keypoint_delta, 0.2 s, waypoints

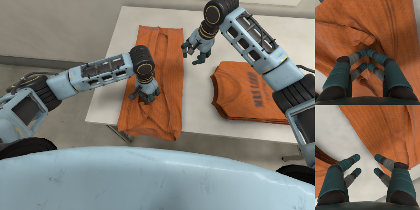R 146 468 431, -11 98 17, -77 -19 61, 30, tips 19 -24 131, 19 23 131, -19 23 131, -19 -23 131. L -39 564 294, 4 100 -2, -81 4 59, 0, tips 18 6 132, 19 -9 133, -19 -8 130, -19 9 130. Base. Head 6 66. Camera 1391, 0 91 40, 100 0 0

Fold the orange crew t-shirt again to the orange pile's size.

R500500500504501497497499503t500500500i500500500m500500500r500500500 L500500500496501503504500497t500477486i500534477m500530481r500470481 B499500500 E500500
